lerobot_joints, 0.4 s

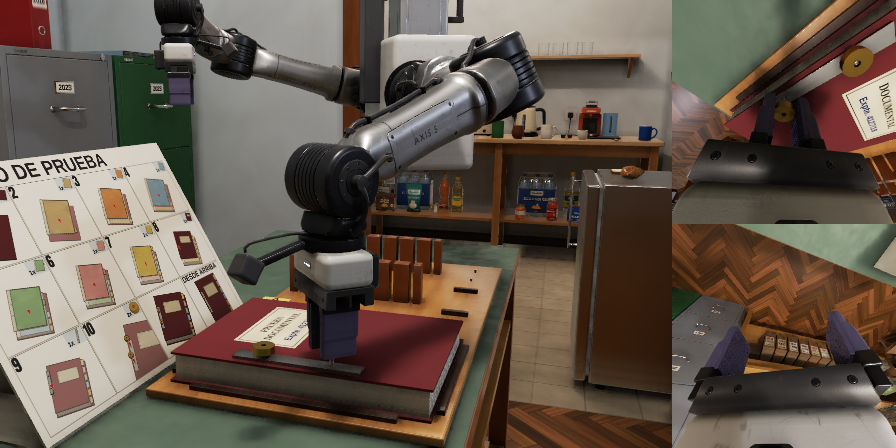R joints 103 -1 -81 74 -80 102 -104, 508 102 330, 0 0 -100, 0 100 0, 94. L joints 11 95 -36 64 106 -70 163, 310 796 82, 0 1 -100, 25 -97 -1, 22. Torso joints 331. Base. Camera 405 1439 340, -15 -97 -20, -99 15 0
{"right_j1.pos": 103.3, "right_j2.pos": -0.6, "right_j3.pos": -81.0, "right_j4.pos": 73.6, "right_j5.pos": -79.5, "right_j6.pos": 102.0, "right_j7.pos": -103.6, "right_grip.pos": 100, "left_j1.pos": 11.0, "left_j2.pos": 95.0, "left_j3.pos": -36.4, "left_j4.pos": 63.7, "left_j5.pos": 106.2, "left_j6.pos": -69.6, "left_j7.pos": 163.1, "left_grip.pos": 24, "t1.pos": 331.3, "forward.pos": 0.0, "left.pos": 0.0, "turn_left.pos": 0.0}

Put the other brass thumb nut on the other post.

{"right_j1.pos": 103.3, "right_j2.pos": -0.6, "right_j3.pos": -81.0, "right_j4.pos": 73.6, "right_j5.pos": -79.5, "right_j6.pos": 102.0, "right_j7.pos": -103.6, "right_grip.pos": 100, "left_j1.pos": 10.9, "left_j2.pos": 94.0, "left_j3.pos": -36.2, "left_j4.pos": 63.1, "left_j5.pos": 105.5, "left_j6.pos": -69.4, "left_j7.pos": 163.0, "left_grip.pos": 0, "t1.pos": 331.3, "forward.pos": 0.1, "left.pos": -0.1, "turn_left.pos": 0.0}
